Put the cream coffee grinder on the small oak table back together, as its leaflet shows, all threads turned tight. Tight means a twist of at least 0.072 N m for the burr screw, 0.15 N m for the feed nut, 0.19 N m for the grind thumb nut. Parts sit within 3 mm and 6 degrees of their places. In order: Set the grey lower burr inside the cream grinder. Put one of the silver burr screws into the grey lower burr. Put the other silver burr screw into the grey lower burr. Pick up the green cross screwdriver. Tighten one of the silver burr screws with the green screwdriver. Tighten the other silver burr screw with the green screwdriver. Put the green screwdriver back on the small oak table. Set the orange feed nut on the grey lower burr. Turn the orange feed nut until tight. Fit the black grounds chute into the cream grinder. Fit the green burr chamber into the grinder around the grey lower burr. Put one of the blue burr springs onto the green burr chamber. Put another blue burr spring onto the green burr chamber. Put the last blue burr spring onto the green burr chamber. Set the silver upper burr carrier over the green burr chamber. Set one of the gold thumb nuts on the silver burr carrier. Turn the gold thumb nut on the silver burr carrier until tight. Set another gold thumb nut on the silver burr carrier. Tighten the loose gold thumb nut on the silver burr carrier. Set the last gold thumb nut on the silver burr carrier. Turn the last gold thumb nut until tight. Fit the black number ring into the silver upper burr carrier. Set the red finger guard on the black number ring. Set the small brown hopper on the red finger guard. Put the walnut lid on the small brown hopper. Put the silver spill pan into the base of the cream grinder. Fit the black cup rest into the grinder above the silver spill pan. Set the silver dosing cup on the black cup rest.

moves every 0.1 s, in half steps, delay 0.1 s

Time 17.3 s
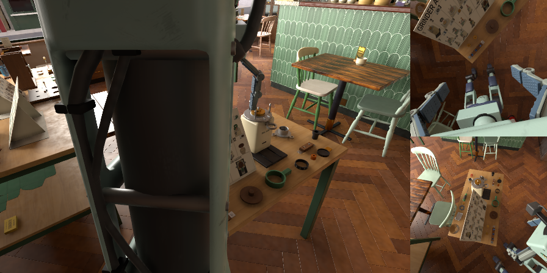C534 R504560372500600501600500504138e493488284

B501475516
B501477515
B501477515
B501478514
B501479513
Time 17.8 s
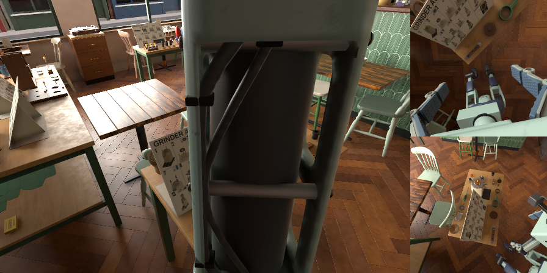C534 R511560374500600501599500510138e505488286

B501480512
B501482512
B501483511
B501483510
B501484509
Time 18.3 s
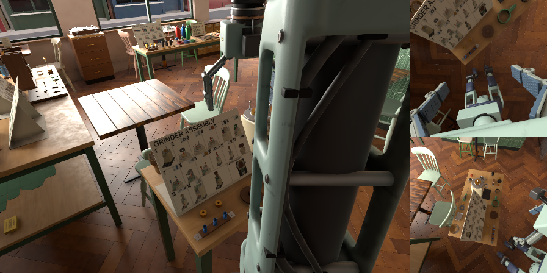C534 R517560375500600501599500515138e515488287

B501486509
B501487509
B501488508
B500489507
B500490506
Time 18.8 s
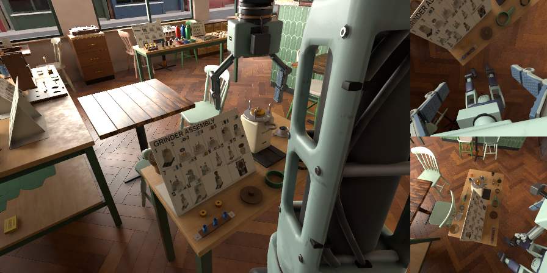C534 R520560377500600501598500518138e522488289

B500492505
B501493504
B500494504
B500495503
B500497502
